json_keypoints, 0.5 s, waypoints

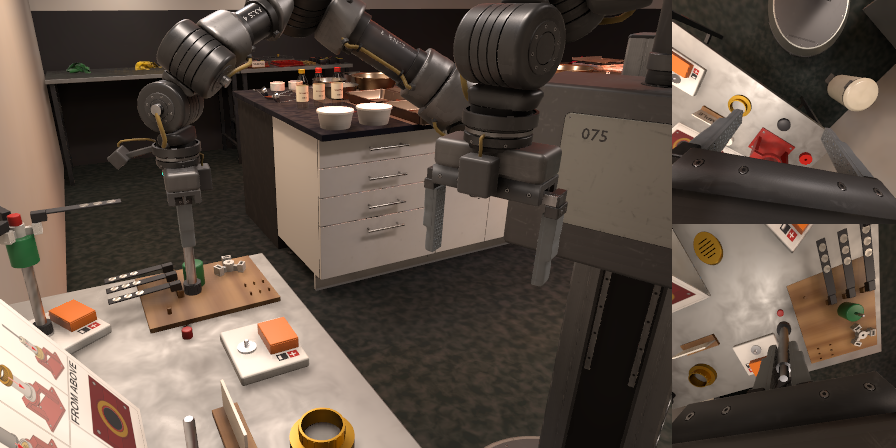R 506 -541 184, 0 0 -100, -49 -87 0, 15. L 451 -71 281, 0 0 -100, 0 100 0, 110. Base. Camera 927 131 522, -70 -60 -39, -65 76 0
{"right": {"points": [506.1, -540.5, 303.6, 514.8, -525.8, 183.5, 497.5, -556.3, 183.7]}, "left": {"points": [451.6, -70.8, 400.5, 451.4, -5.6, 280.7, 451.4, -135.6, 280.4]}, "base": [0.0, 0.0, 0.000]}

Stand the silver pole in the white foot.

{"right": {"points": [497.5, -426.3, 282.4, 495.7, -416.5, 162.4, 497.6, -436.4, 162.4]}, "left": {"points": [451.8, -70.6, 400.5, 451.6, -5.4, 280.6, 451.7, -135.4, 280.4]}}
